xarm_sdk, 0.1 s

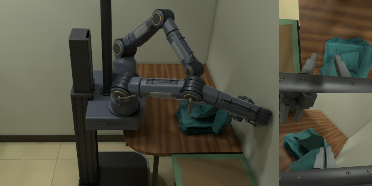R 564 -230 246, -34 87 -35, 62 49 62, 4. L 385 -185 184, 0 0 -100, 1 100 0, 44. Base. Camera 58 -1469 1163, 5 82 -57, 100 -4 3
right.set_servo_cartesian([563.8, -229.7, 245.5, 119.8, -44.8, 179.6])
right.set_gripper_position(32)
left.set_servo_cartesian([385.3, -184.9, 184.1, -180.0, 0.2, 179.5])
left.set_gripper_position(340)
base.move(0.0, 0.0, 0.0)

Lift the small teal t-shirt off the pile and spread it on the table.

right.set_servo_cartesian([562.9, -229.7, 246.8, 117.7, -43.9, 180.0])
right.set_gripper_position(31)
left.set_servo_cartesian([387.5, -183.1, 170.0, -181.0, 0.1, 179.5])
left.set_gripper_position(309)
base.move(0.3, 0.0, 0.0)
